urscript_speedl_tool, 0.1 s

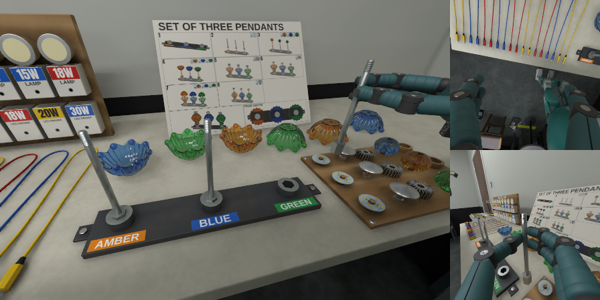R 201 72 271, -90 0 44, 44 1 90, 3, tips 0 -10 145, 12 10 146, -12 10 147. L -424 -50 13, 0 100 0, 93 0 37, 126, tips 0 75 145, 12 -74 147, -12 -74 147. Base. Head -18 32. Camera 242, 0 53 85, 100 0 0

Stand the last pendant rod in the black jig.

speedl(in_tool([-0.008, -0.178, 0.152, 0.00, 0.00, 0.00]), a=5) # right
rq_move(255) # right
set_thumb([0.000, 0.000, 0.000]) # right
set_index([0.000, 0.000, 0.000]) # right
set_middle([0.000, 0.000, 0.000]) # right
speedl(in_tool([0.000, 0.000, 0.000, 0.00, 0.00, 0.00]), a=5) # left
rq_move(0) # left
set_thumb([0.000, 0.000, 0.000]) # left
set_index([0.000, 0.000, 0.000]) # left
set_middle([0.000, 0.000, 0.000]) # left
set_base([0.000, 0.000, 0.00])
set_head([0.00, 0.00])
